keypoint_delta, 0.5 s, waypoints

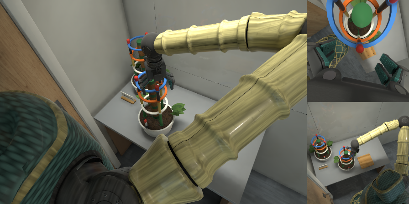R -41 620 591, 0 100 1, 98 0 19, 112. Base. Camera 1051, -8 77 64, 100 10 0

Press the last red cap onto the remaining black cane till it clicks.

R494427455501501498501501498 B500500500
